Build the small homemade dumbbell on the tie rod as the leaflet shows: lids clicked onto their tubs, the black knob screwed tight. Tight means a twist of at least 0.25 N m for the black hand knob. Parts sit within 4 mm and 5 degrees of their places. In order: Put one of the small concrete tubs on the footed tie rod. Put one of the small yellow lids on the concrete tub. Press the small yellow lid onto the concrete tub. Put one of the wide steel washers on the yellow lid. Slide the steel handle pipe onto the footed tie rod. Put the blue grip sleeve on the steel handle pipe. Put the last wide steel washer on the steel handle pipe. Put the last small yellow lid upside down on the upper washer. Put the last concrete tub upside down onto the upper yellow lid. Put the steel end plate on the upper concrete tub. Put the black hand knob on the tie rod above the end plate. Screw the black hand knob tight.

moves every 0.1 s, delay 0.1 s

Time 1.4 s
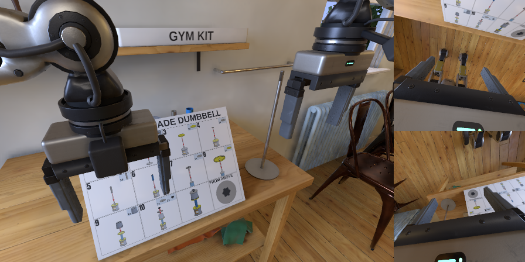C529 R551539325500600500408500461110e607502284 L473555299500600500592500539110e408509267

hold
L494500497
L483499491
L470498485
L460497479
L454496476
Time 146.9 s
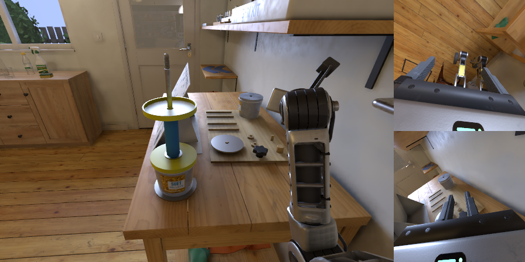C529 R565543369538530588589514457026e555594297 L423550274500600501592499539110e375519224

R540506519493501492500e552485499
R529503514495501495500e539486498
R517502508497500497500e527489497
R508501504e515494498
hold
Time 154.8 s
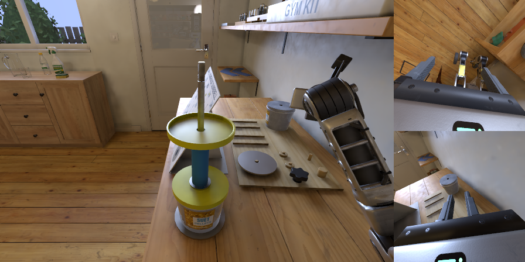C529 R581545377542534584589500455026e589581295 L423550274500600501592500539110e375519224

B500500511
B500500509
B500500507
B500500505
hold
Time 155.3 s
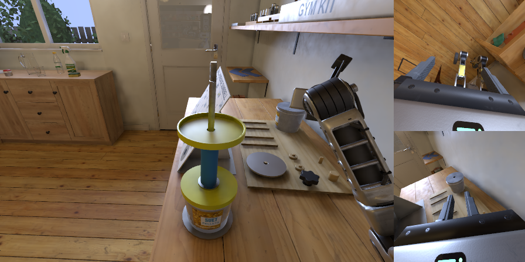C529 R581545377542534584589500455026e589581295 L423550274500600501592500539110e375519224

B500500501
B500500503
B500500506
B500500509
B500500511
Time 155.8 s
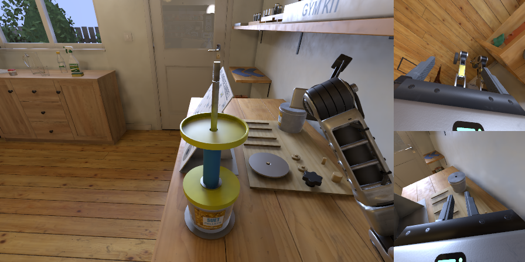C529 R581545377542534584589500455026e589581295 L423550274500600500592500540110e375519224

B500500513
B500500515
B500500516
B500500516
B500500517
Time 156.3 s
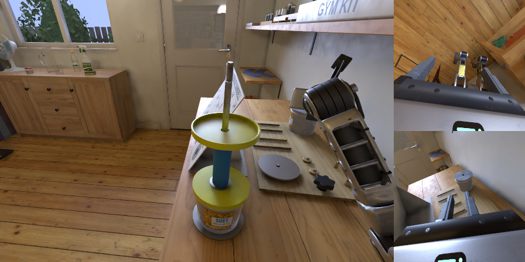C529 R581545377542534584589500455026e589581295 L423550274500600501592500539110e375519224

B500500517
B500500516
B500500515
B500500514
B500500512
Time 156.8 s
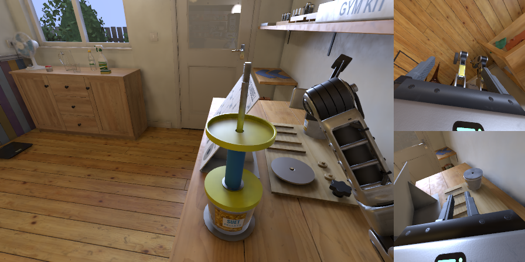C529 R581545377542534584589500455026e589581295 L423550274500600501592500539110e375519224

B500500510
B500500508
B500500506
hold
B500500505
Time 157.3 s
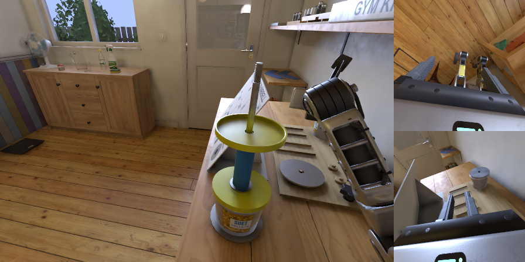C529 R581545377542534584589500455026e589581295 L423550274500600501592500539110e375519224

B500500513
B500500519
B500500515
hold
hold
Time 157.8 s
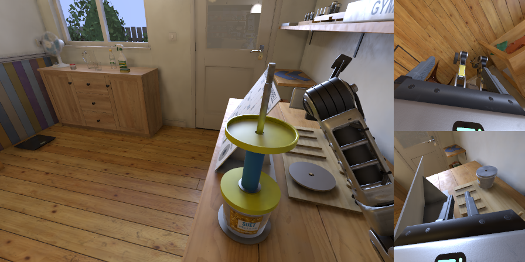C529 R581545377542534584589500455026e589581295 L423551274500600501592500539110e375519224

hold
hold
R502500500500500500506
R510501503
R521502506500501500516
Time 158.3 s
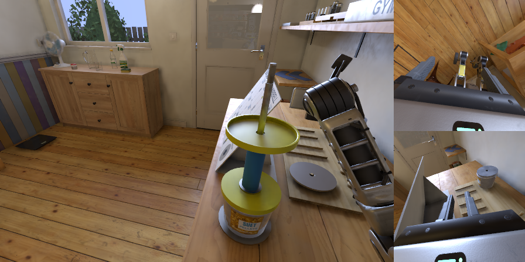C529 R582545377542534584589500455030e589581295 L423550274500600500592500540110e375519224

R535502510
R546503513501502500515e511499489
R553505516501502500500e510499490
R555506518501502499516e510497492
R555509519501502499500e509495495
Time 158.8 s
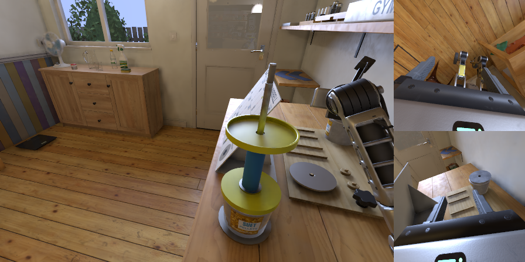C529 R602547383544534583588501453061e594580290 L423551274500600501592500539110e375519224

R553514521501502499516e511492496
R550519525e515486496
R546522527501501499512e516482498
R540524526
R532523523501500500505
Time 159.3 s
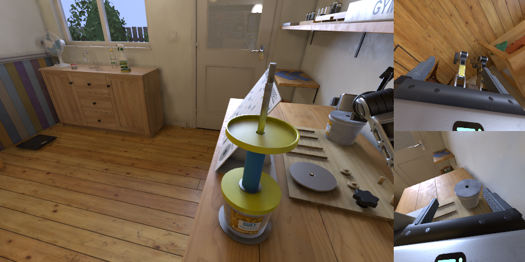C529 R629555395547532582587500451105e601574288 L423550274500600501592500539110e375519224

R522517518501500500500e503489506
R513511511e506488503
R506505505e504492500
hold
hold
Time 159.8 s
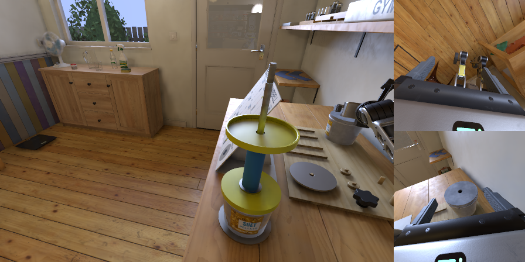C529 R641563403547531582587500450110e603568290 L423550274500600501592500539110e375519224

hold
hold
Re508492497
Re515483493
Re516478493
Re514476494
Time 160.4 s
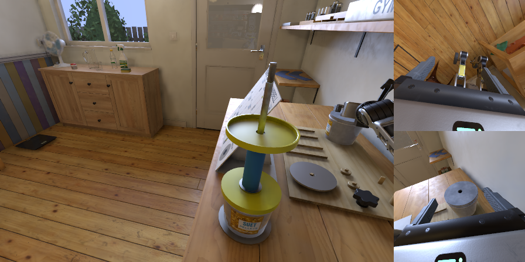C529 R641563403547531582587500450110e607564289 L423550274500600500592500540110e375519224

Re511479495
hold
hold
hold
R500503500e501501500 L500503500e500504500
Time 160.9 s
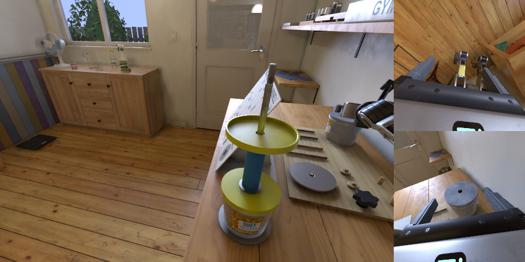C529 R641563403547531583587500450110e611557287 L423551274500600500592500539110e375519224

R500510500e501508500 L500510500e500511500
R500518500e500517500 L500518500e500518500
R500524500e499522500 L500524500e500522499
R500525500e499523500 L500525500e499522499
R500522500e500521500 L500522500e500520500
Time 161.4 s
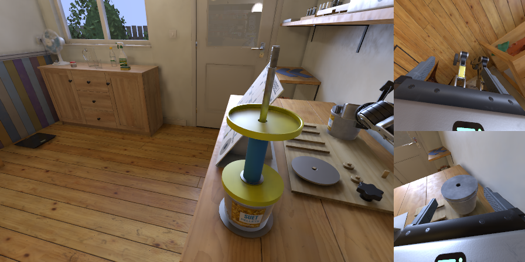C529 R641565403547531583587500450110e611556287 L423552274500600501592500540110e375519224

R501520500e500520500 L500520500e500520500
R500520500e500520500 L500519500e500520500
R500519500e500520500 L500519500e500520500
R500519500e500520500 L500519500e500520500
R500515500e501517500 L500516500e501518501
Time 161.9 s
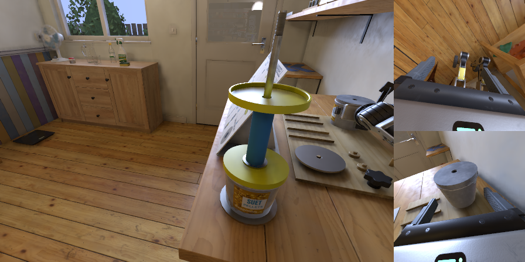C529 R641565403547531583587500450110e611556287 L423552274500600501592500540110e375519224

R500508500e501511501 L500509500e501512501
hold
hold
hold
hold
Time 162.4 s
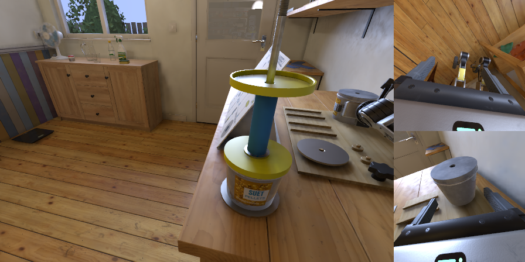C529 R641563403547531583587500450110e611556287 L423550274500600501592500539110e375519224

hold
hold
L500500500
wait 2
R501501501
R504505507
R507509513
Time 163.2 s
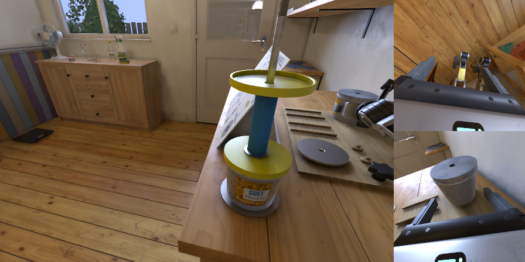C529 R641563404547531583587500451110e611557287 L423551274500600501592500539110e375519224

R509511519
R511512521
R510510521
R509506518
R508503515
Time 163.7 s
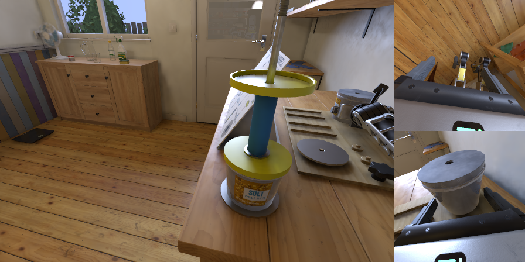C529 R646569414547531583587500451110e603558298 L423551274500600501592500539110e375519224

R508502513
R507502512
R505501509
R502500505
hold
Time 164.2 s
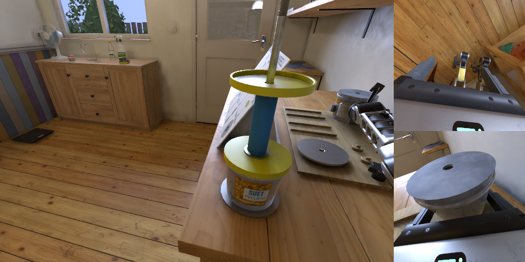C529 R650570420547531583587500451110e593552309 L423551274500600501592500539110e375519224

hold
hold
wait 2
R501500499
hold
hold
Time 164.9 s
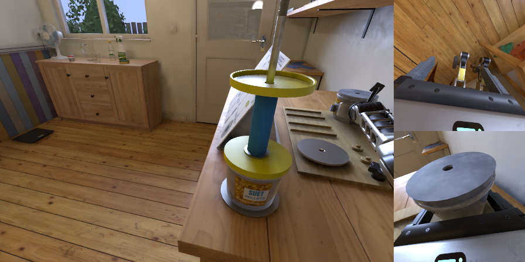C529 R650570420547531583587500450110e593552310 L423551274500600500592500539110e375519224

hold
R500501500501500500460
R500501500501500500460
R500501500500500500490
R500501500500500500490
R500501500500500500490
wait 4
R500499500 L500498500
